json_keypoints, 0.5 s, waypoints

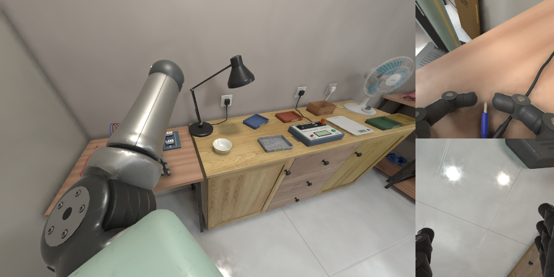R 322 -411 -5, 0 0 -100, 0 100 0, 126, tips 0 -75 145, 23 74 147, 0 74 147, -23 74 147. L 212 571 5, -64 -39 -66, -41 90 -15, 16, tips 0 18 129, 23 -103 129, 0 -16 131, -23 -103 129. Base. Head 45 38. Camera 114 61 552, 55 56 -62, 71 -71 0
{"right": {"points": [322.7, -411.2, 114.6, 322.5, -484.2, -5.4, 322.5, -338.1, -5.3], "thumb": [0.0, -75.3, 145.1], "index": [23.0, 73.6, 146.7], "middle": [0.0, 73.6, 146.7], "ring": [-23.0, 73.6, 146.7]}, "left": {"points": [289.1, 618.0, 84.4, 205.1, 587.1, 2.5, 219.8, 554.5, 7.7], "thumb": [0.0, 17.8, 129.3], "index": [23.0, -102.6, 129.0], "middle": [0.0, -16.0, 130.7], "ring": [-23.0, -102.6, 128.9]}, "base": [0.0, 0.0, 0.000], "head": [0.786, 0.664]}

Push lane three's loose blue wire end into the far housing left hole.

{"right": {"points": [322.4, -411.5, 114.5, 322.2, -484.6, -5.5, 322.2, -338.5, -5.4]}, "left": {"points": [308.1, 626.2, 77.5, 224.3, 595.2, -4.6, 238.9, 562.6, 0.7], "thumb": [0.0, 17.9, 129.1], "index": [23.0, -102.6, 128.9], "middle": [0.0, -16.5, 131.2], "ring": [-23.0, -102.7, 128.8]}}
